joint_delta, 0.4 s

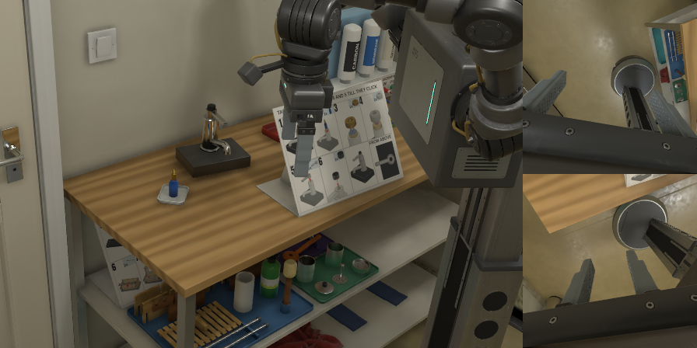R joints 136 20 -94 128 -70 41 -94, 353 -109 1294, 0 0 -100, -88 -47 0, 44. L joints -26 147 34 89 -84 49 123, 482 411 1372, 0 0 -100, 0 -100 0, 110. Torso joints 855. Base. Camera 693 1381 1890, -14 -86 -50, -99 12 8

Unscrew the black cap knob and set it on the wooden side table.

R490598398531495441895500 L499501501500501499501500 B500500500
